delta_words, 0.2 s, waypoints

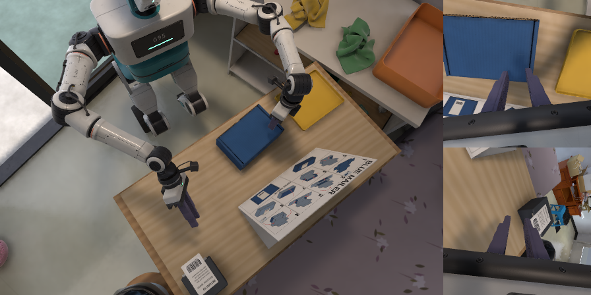R -46 968 50, 39 67 -63, -7 -66 -75, 28. L 248 966 412, -6 100 -5, 59 7 81, 35. Base. Camera 1113, 4 95 30, 100 -5 0

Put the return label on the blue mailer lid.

R left 17 down 2 near 48 tipnear 16 ccw 8 tipleft 2 L near 1 tipaway 0 B500500500
